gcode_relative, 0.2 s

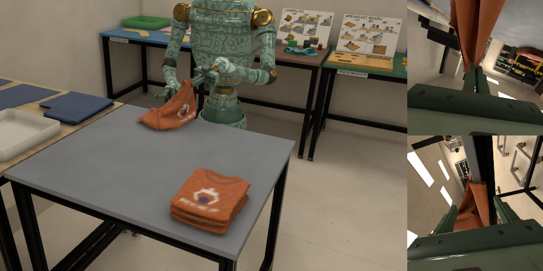R 589 -84 3, 97 26 0, -1 2 -100, 77. L 681 114 168, 95 -26 -17, 24 96 -13, 4. Base. Camera 2030 778 686, -81 -36 -45, -42 91 3

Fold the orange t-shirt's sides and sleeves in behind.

T1 G91 G1 X8.6 Y1.9 Z-1.6
T2 G91 G1 X0.0 Y0.0 Z0.0 A0.0 B0.0 C0.0 S0.0
